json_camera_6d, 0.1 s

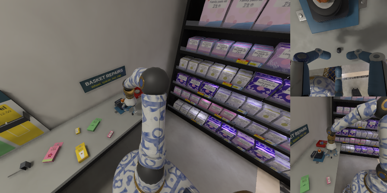R -106 111 775, 0 74 67, 100 -6 7, 43, tips 0 -30 132, 25 15 133, -25 14 132. Base. Camera 651, 0 -75 -66
{"arm": {"position": [-0.106, 0.111, 0.775], "rotation": [-0.094, -0.665, 0.741, 0.996, -0.061, 0.072], "gripper": 0.043, "thumb": [0.000, -0.030, 0.132], "index": [0.025, 0.015, 0.133], "middle": [-0.025, 0.014, 0.132]}, "base": [0.000, 0.000, 0.000]}

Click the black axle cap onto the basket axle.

{"arm": {"position": [-0.105, 0.127, 0.788], "rotation": [-0.068, -0.666, 0.742, 0.998, -0.044, 0.053], "gripper": 0.043, "thumb": [0.000, -0.029, 0.132], "index": [0.026, 0.016, 0.132], "middle": [-0.025, 0.014, 0.132]}, "base": [0.000, 0.000, 0.000]}
